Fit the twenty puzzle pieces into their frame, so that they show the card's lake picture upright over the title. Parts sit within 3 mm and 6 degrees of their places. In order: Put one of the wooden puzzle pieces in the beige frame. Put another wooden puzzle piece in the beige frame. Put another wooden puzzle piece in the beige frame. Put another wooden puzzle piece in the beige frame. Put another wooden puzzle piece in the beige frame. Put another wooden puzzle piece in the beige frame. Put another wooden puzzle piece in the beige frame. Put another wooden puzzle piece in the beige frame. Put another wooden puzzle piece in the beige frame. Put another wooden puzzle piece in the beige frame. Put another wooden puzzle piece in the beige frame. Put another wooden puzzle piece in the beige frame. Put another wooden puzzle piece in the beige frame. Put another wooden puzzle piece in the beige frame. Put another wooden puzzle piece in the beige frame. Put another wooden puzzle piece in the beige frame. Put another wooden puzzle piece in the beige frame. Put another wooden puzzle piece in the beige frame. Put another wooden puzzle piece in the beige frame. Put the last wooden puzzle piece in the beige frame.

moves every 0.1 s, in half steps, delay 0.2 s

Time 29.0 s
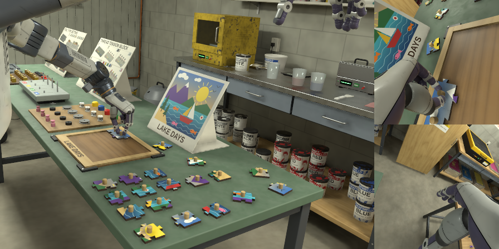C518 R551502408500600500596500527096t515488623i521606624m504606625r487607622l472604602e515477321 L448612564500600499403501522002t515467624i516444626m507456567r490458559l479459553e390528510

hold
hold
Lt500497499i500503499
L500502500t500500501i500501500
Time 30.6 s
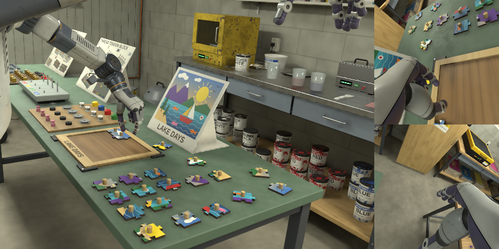C518 R551502408500600500596500527096t515488623i521606624m504606625r487607622l472604602e515477321 L458603542500600500412500548018t515476624i515430626m506456571r490458564l478460558e386512512

L558498376500542500500r500501501
L557498377500542500500m500500502
L558500376499542498500
L557500377499542498500
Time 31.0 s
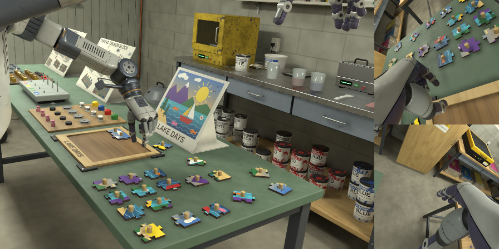C518 R550501408500600500596500527096t515488623i521606624m504606625r487607622l472604602e515477321 L470603517500600500430500571018t515476624i515430626m506456573r490460566l479461559e387519512

L556500375500542500500
L557500377500542500500
L557500374498542501500
L557500374498542501500
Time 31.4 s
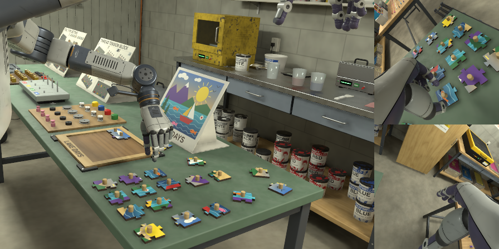C518 R550501408500600500596500527096t515488623i521606624m504606625r487607622l472604602e515477321 L483603489500600500457500590018t515476624i515430626m506456575r490460566l479461559e399539508

L556500375500542500500
L557500377500544500500
L557502374500544500500
L555506378500542500500
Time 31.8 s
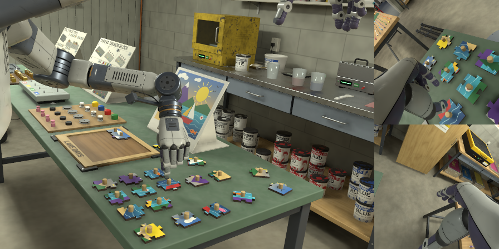C518 R551502408500600500596500527096t515488623i521606624m504606625r487607622l472604602e515477321 L495603464500600500485500599018t515476624i515430626m506456575r490460566l479461559e418552500

L547516398499534498500e588524445
L535524423499524498500
L518526459500514500500
L508522483
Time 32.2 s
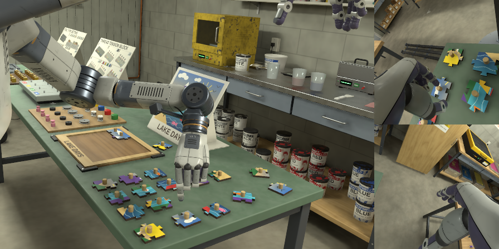C518 R551502407500600500596500527096t515488623i521606624m504606625r487607622l472604602e515477321 L506605441500600500512500599018t515476624i515430626m506456575r490460566l479461559e437558489

L502512499
hold
hold
L500500500
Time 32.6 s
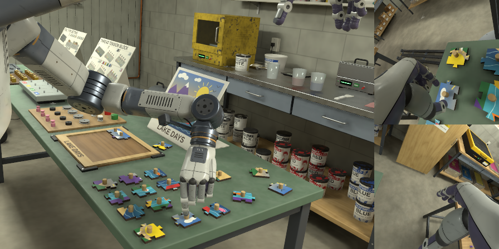C518 R550502408500600500596500527096t515488623i521606624m504606625r487607622l472604602e515477321 L507608438499600500517500599018t515476624i515430626m506456575r490460566l479461559e439559487

hold
L500506500t500495500i500506500
L502516499499500498500
L501524497t500496500i500506500
L501524497t500496500i500506500
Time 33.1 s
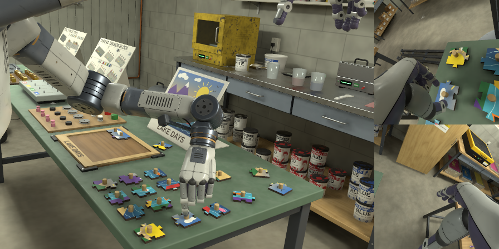C518 R550502408500600500596500527096t515488623i521606624m504606625r487607622l472604602e515477321 L507609438500600500516500599014t515474624i515433626m506456575r490460566l479461559e439559487

L500518500t500496500i501506500
L500510500t500496500i501507500
Lt500496500i501506500
Lt500496500i501507499
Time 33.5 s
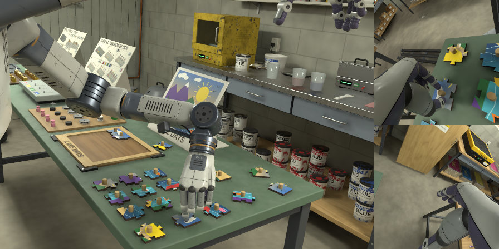C518 R551502408500600500596500527096t515488623i521606624m504606625r487607622l472604602e515477321 L508613437500600500517500599005t515469624i516441626m506456575r490460566l479461559e439561486

Lt500499500i500504499
Lt501494498i501507497m500500498r500500499
Lt501490496i502511496m500500497r500500497l500500497
L498500501t501491497i501508497m500500497
